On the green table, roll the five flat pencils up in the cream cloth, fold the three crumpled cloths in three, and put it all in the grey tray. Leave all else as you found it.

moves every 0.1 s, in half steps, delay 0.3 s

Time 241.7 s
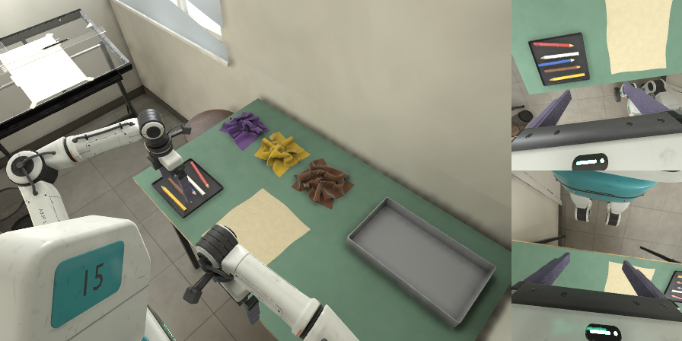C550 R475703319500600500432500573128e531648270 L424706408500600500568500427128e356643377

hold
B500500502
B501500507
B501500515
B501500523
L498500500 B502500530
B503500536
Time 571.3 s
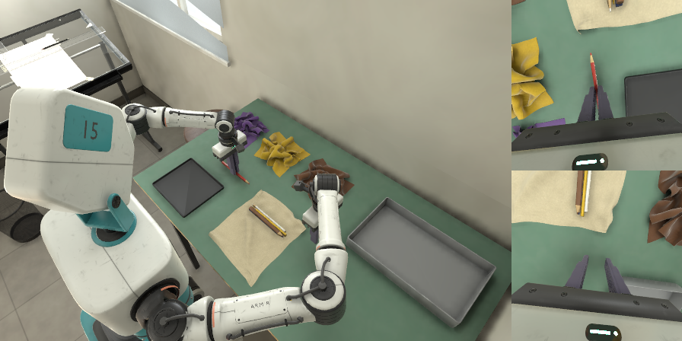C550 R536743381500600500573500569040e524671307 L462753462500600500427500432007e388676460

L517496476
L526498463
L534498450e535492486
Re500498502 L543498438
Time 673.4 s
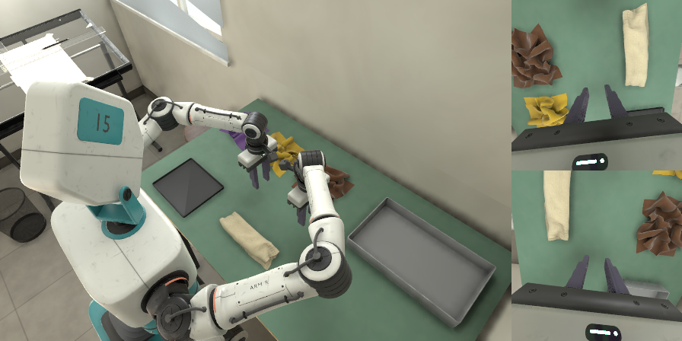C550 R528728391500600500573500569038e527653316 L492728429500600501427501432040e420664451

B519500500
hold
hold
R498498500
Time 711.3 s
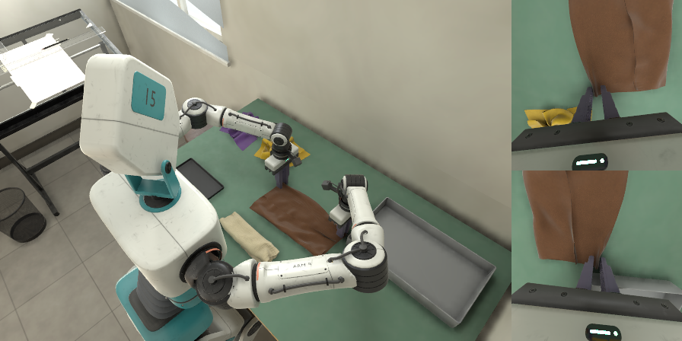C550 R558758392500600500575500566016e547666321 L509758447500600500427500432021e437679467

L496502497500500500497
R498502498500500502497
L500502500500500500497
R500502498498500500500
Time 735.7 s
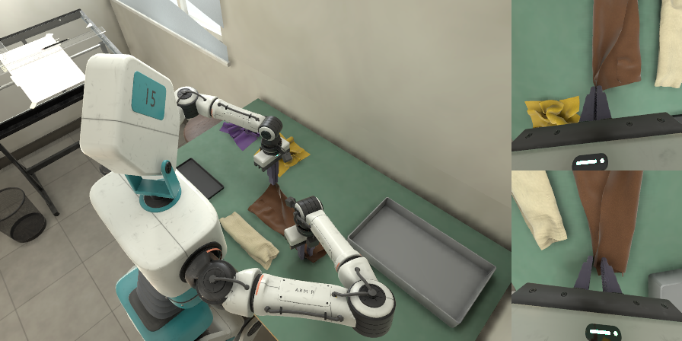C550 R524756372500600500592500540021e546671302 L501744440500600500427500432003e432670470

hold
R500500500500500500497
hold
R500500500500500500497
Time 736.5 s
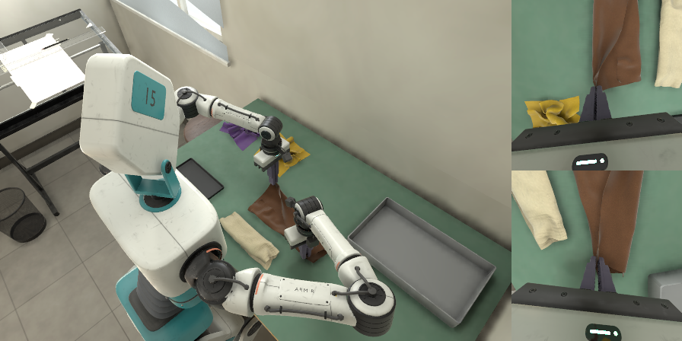C550 R524756372500600500592500540007e546670302 L501744440500600500427500432003e432670470

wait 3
R502496500
R506488501500498500500 L500500498
R510480503500494500500
R513472505500490500500 L498498498
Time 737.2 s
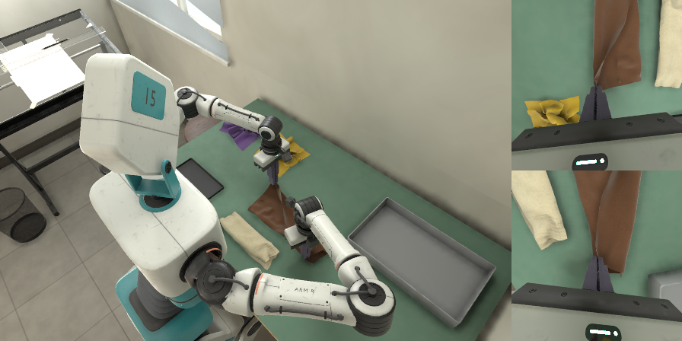C550 R524756372500600500592500540002e546670302 L501744440500600500427500432003e432670470

R517468506500490500500 L498496496
R519468508500488500500 L498496496
R519472508500488500500 L498498496
R519480508500488500500 L496498497
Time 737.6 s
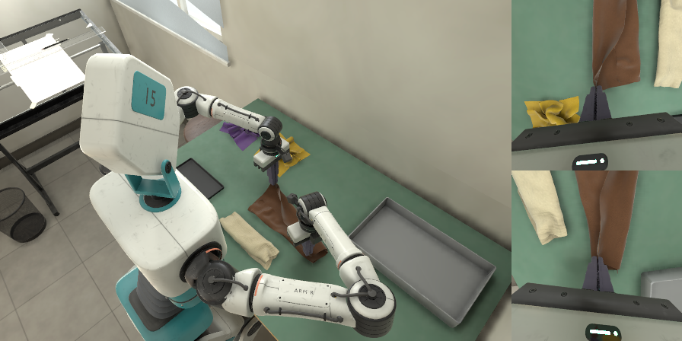C550 R527751372500600500589500545002e546669301 L500744440500600500427500432003e432670470

R524486511498488500500 L496496497
R528488515500488500500 L498496496
R532490518500488500500 L498496496
R537492520500488500500 L497496494
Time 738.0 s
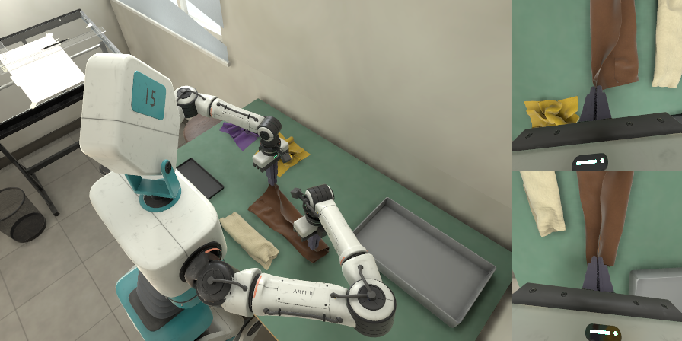C550 R531745374500600500585500553002e545667301 L500743439500600500427500432003e432669470

R539494524500486498500 L496496497
R539494524500486498500 L496498497
R537496520500488500500e502494516 L498498498
R532496518500490500500e500490518 L500498498
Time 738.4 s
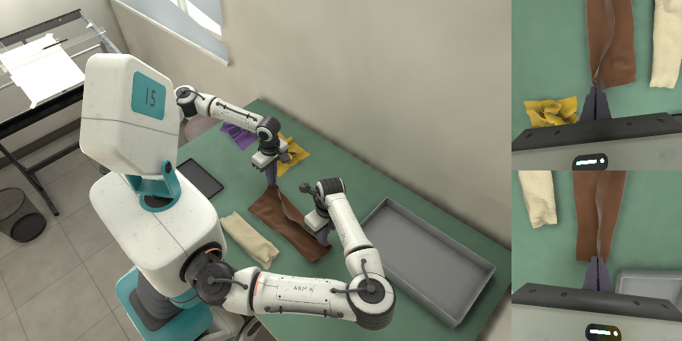C550 R539743378500600500580500560002e546666303 L499742438500600500427500432003e431669470

R524496515500492498500e501496512 L500498498e500492498
R513498509502494498500e501502506
R506500503
R502500502500500500500 L498500498
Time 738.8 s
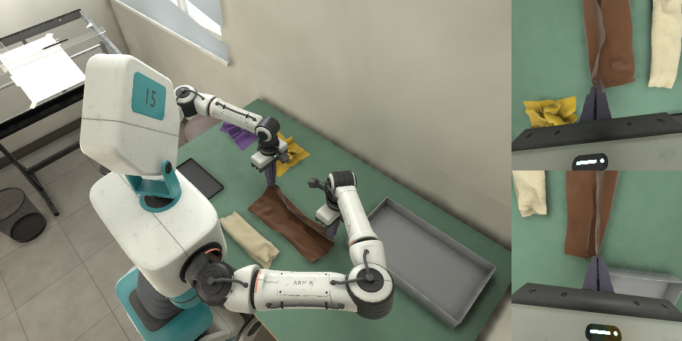C550 R546742383500600500574500567002e546665308 L499742437500600500427500432003e431669470

hold
R500500500
hold
hold
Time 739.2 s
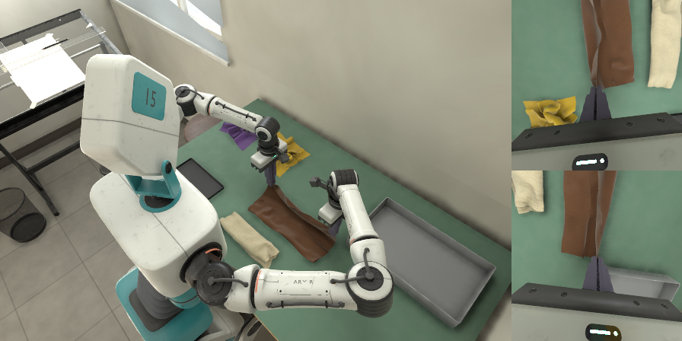C550 R548742384500600500573500569002e546665309 L498742437500600500427500432003e431667470

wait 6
R498498496 L498500498502500500500
R493496493502500500500 L493500495502500498500
R489494489504500498500 L489498491502500498500
R486494486503500496500 L485496490503500496500
R484494482503500496500 L482498486505500495500
R482494480503500496500 L480498484505500495500
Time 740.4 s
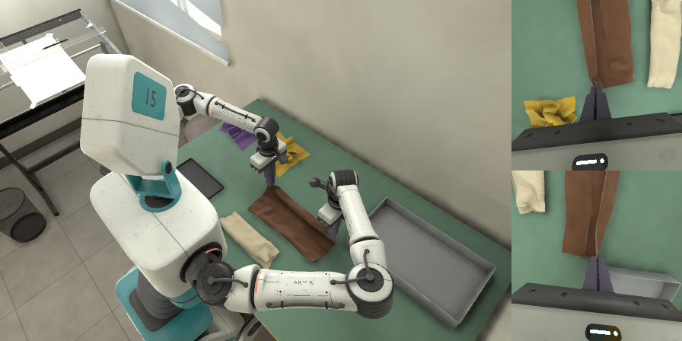C550 R547742383500600501573499569002e546665308 L498742437501600501427501432003e431667470

R482494480505500495500 L480498484503500496500
R482496482505500495500 L482498486503500496500
R484502484503500496500 L484502486505500495500
R484506486503500494500 L484506486505500495500
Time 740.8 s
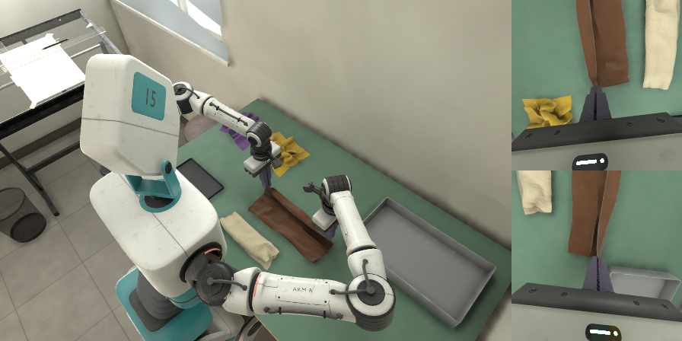C550 R544740380503600503573495568002e545666302 L494741434504600504427505432003e428666472

R484512484505500493500 L484510486505500495500
R482514484507500495500 L484514488505500493500
R484518484505500495500 L486518488505500493500
R484520486505500493500 L486518488505500495500
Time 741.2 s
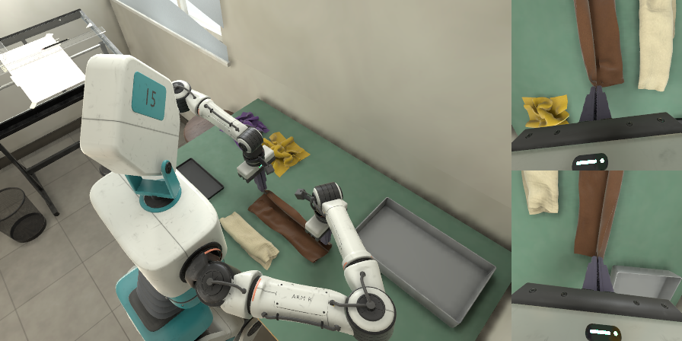C550 R540740375508599507572489568002e544667296 L490742431508599508428511432003e427665472

R486520488505500495500 L488518487505500495500
R488520487503500496500 L488518487503500496500e504498498
R489522489503500496500 L491518489503500496500
R491522491503500496500 L491520493503500496500
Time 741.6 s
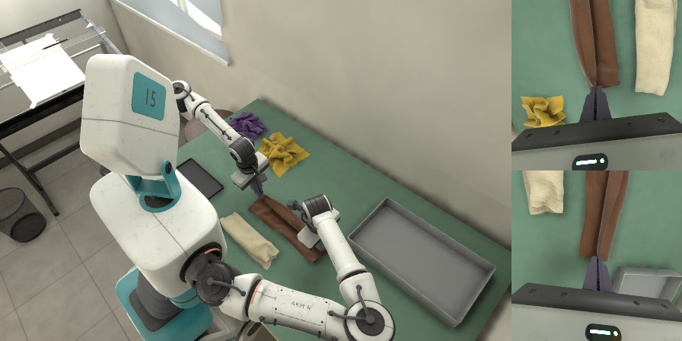C550 R536744372513598512572482567002e542669291 L487745428513598512428518432003e427665473

R491522491504500498500 L491522493504500498500
R489524491504500498500 L491520493504502498500
R493522493 L493520493
R493520495502500498500 L495518495502500498500
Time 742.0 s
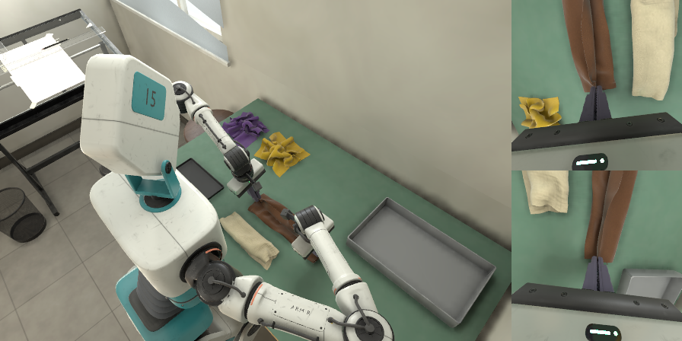C550 R534749369517597515571477567002e542672287 L485749426517597515429523433003e428666472

R496516497e500498496 L496514497
R496510497 L498510498
R498504498 L498504498
hold
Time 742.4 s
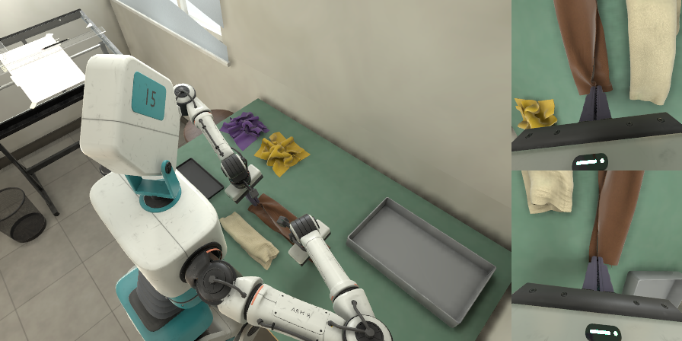C550 R532754368518597517571475566002e541674286 L483754424518597517429525434003e429668471

L500502500
L500502500500500500500
hold
hold
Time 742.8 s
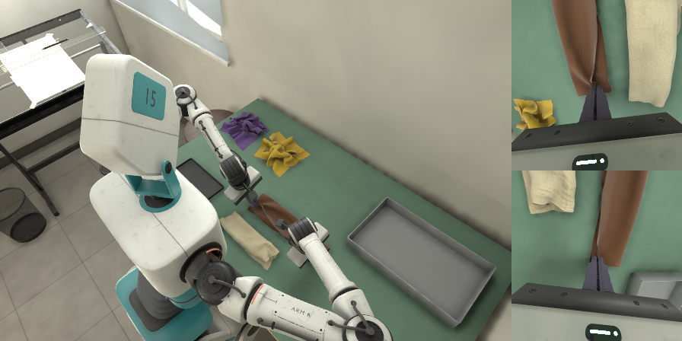C550 R531755367518597518571475566002e541674286 L483755424519597517429525434003e429669471

R500500500500500500522 L500502500500500500521
hold
hold
hold
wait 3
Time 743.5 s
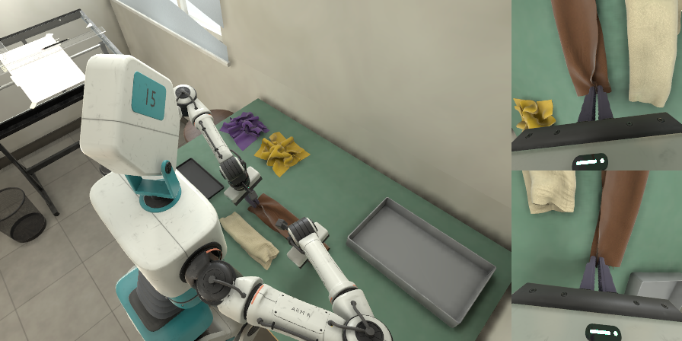C550 R531755367518597518571475566019e541674286 L483755424519597518430526434017e429669471

hold
R500500500496500502500 L500500498497500504500
R500500498493500507500 L498500498493500509500
R498502498488500514500 L496500497487500512500
R498502496484500516500 L493502493484500516500
R495502495486500516500 L491502493486500516500
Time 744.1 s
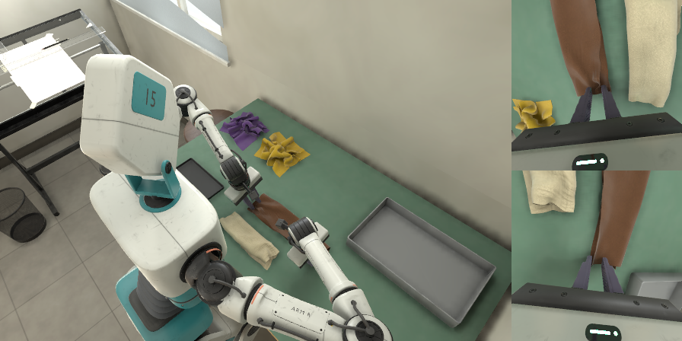C550 R531755367518597516571476566024e541673286 L483755423518597517429524434024e429669471

R493502495490500513500 L491502493490500513500
R493502495493500509500 L491502493491500509500
R493500493495500505500 L491502491495500505500
R491500491496500502500 L489500489496500502500
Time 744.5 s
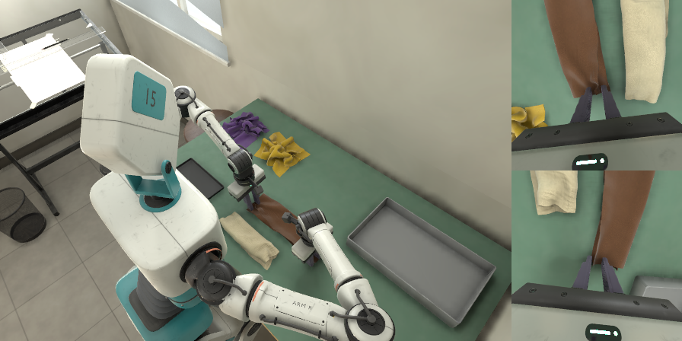C550 R530756367507600506573491568024e543672291 L481755422507600506427509432024e428671473

R489500491496500502500 L486500488498500502500
R489502489 L489500489498500502500
R491502491498500502500 L489502489498500502500
R493500493498500502500 L491500491498500502500
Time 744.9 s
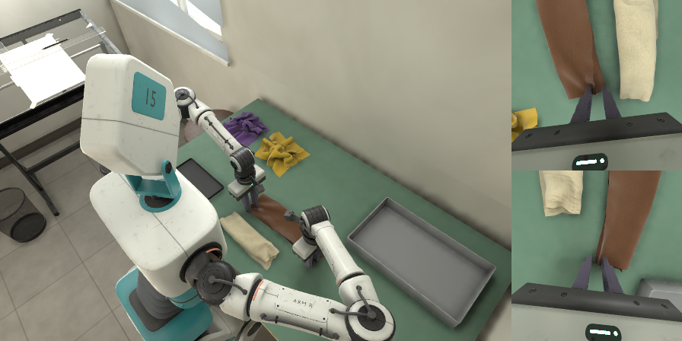C550 R529756365502600502573497568024e543672292 L479756420502600502427503432024e428672473

R495500495 L493500495
R498496498 L496498497
R500492498500500500503 L498494498500500500503e498486500
R500486498 L498486500e496482500
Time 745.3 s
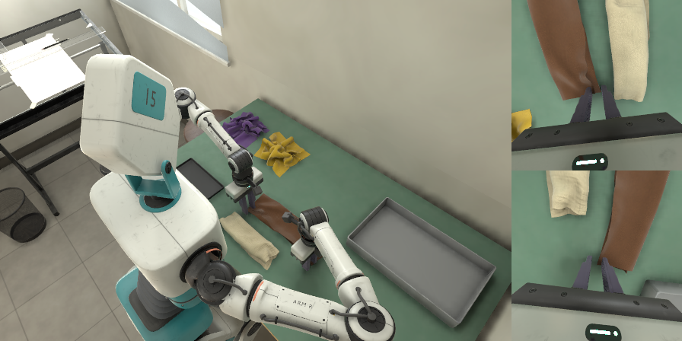C550 R527756363500600500573500568024e543672292 L477756418500600500427501432024e428672473

R500482498500500500504 L498480500500500500504e494490503
R500480500 L498478502e494492503
R500478500 L498478502e496488500
R502478500 L498478502
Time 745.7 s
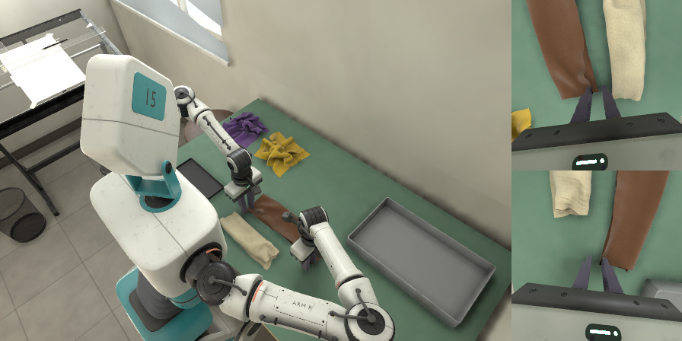C550 R526754363500600500573500568027e543672291 L476754418500600500427500432027e428670473

R500480498 L498480500
R500484498 L498486500500500500503
R500490500500500500503 L498490500
hold
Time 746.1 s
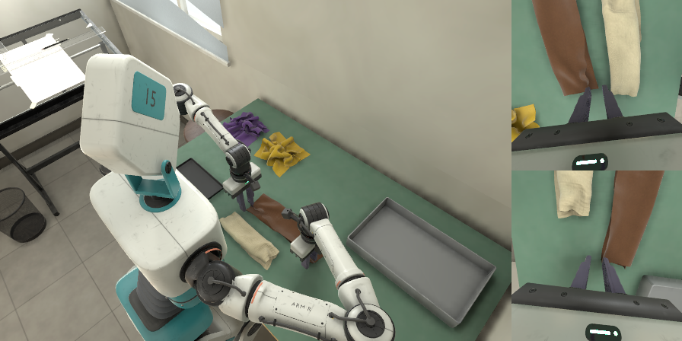C550 R526749362500600500573500568028e542670290 L476749418500600500427501432028e426668473

hold
hold
hold
hold
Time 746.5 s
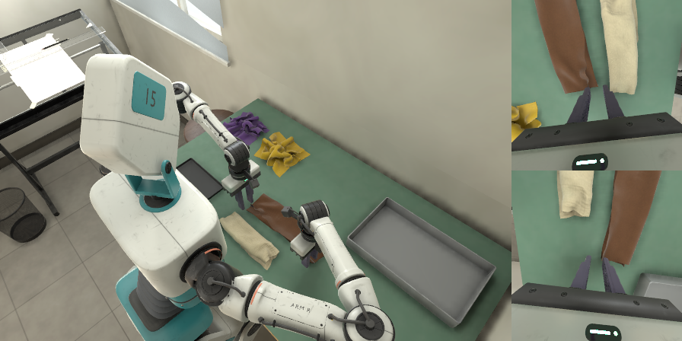C550 R526747362500600500573500568028e542670289 L475747418501600500427501432031e426667473

R499496508 L501496508
R494490517500500502500 L500490516
R490484531 L497484527
R487480542502500502503 L494480537500500500503
R484476554504500503500e510476547 L493476545
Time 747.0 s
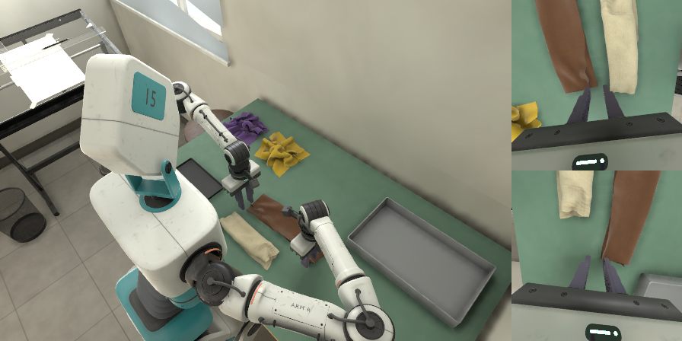C550 R526747363500600500573500568031e542669290 L475747419500600500427501432031e425667474

R481474561504500503504 L494476551500500502505
R480476567504500503500 L494476555
R480478569504500503504 L497478557
R480484569 L496484555
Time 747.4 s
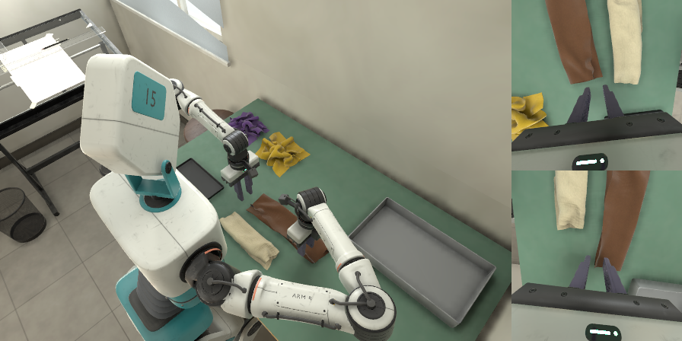C550 R524743370499600501573500569031e545666299 L474743425501600500427501432031e419665476

R480490567502500504500 L496490553
R482496567504500503500 L498496553
R482500569506500503500e495494561 L500502550e475500507
R479504577506500503500e492496567 L500506552e475500507
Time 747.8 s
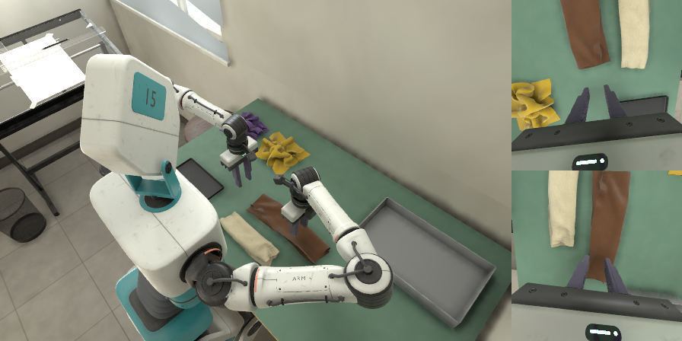C550 R520738385496600504573500568036e546662314 L473738437500600500427500432036e410665479

R478508583504500503500e489500574 L503506558
R478510587504500503500 L503510560
R479510591506500503500 L503510562
R477510593506500503500 L503510562
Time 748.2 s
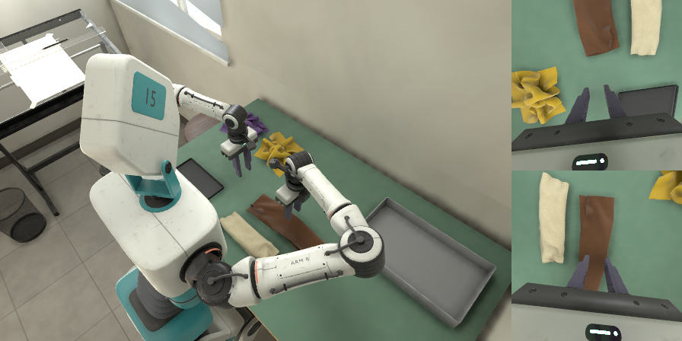C550 R515737400494600506573500568036e545661328 L473737449500600500427500432036e405665481

R477512593506500503500 L503512560
R478512589506500503500 L505514558
R480512585506500503500 L505512556
R483512581506500503500 L504510552
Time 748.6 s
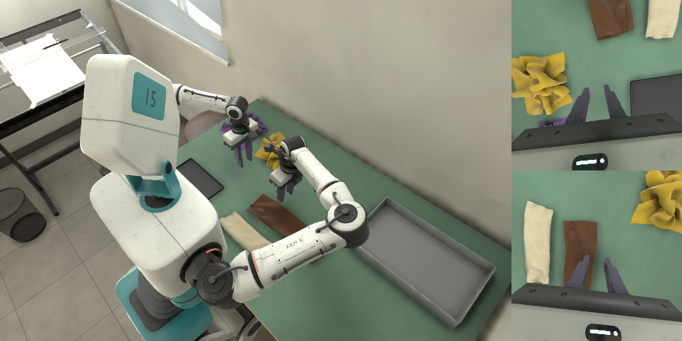C550 R510740423491599509573500568036e541663346 L474740464499600500427500432036e401667482

R484510572504500503500 L503510546
R487508560504500503500 L505510538
R490508550 L504508532
R494506535504500500500 L503504522e504498500
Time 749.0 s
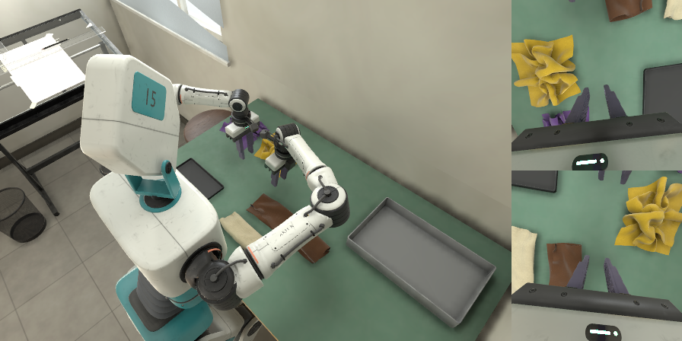C550 R505742442488598513573500569036e534668361 L475742476499600500427500432036e400670482

R497504523 L502502514e502496500
R499500510 Le502498500
L500502502
hold
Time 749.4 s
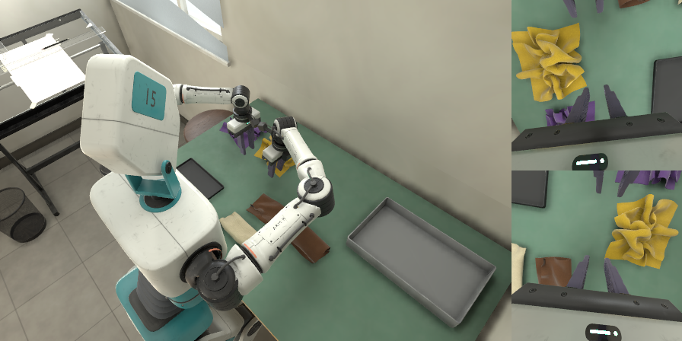C550 R502744453486598514573501569036e527671370 L475744483500600500427500432036e401671483

hold
R502504504 L504502502500496500500
R505508507500502500500 L509506505500494500500
R507512511498506500500 L515512508500492500500
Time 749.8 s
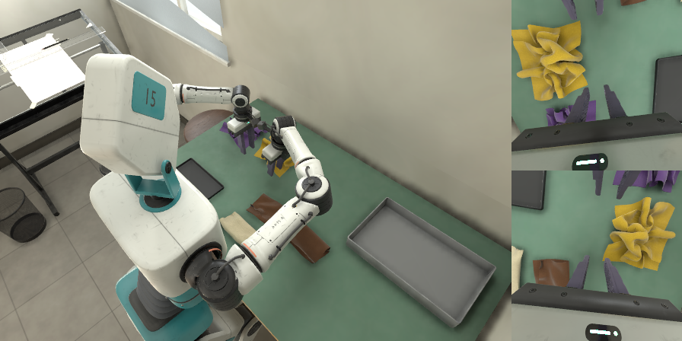C550 R502744454486598515573500569036e527671371 L475744484500600500427500432036e401671482

R510516515498508500500 L518516512500488500500
R512520519496508500500 L522520516500484500500
R515522520496508498500 L524524515500484498500
R512522519498506498500 L522524516500486498500
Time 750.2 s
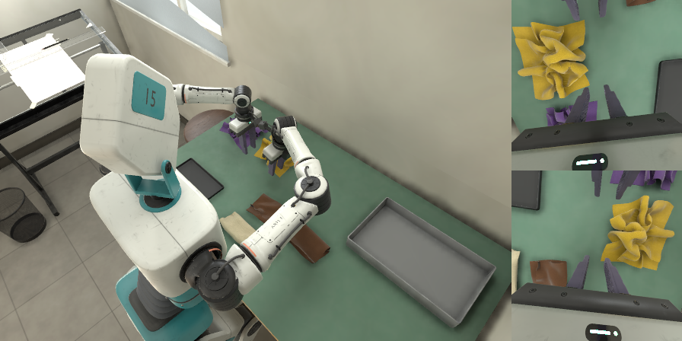C550 R503746456486598515574500567036e525672372 L477746485500600500430500429036e403671482

R510522517500506498497 L520522514500486500500
R510518513500506498500 L517518508500490500500
R505516509500504500500 L511516505502494500500
R502514504 L504514503
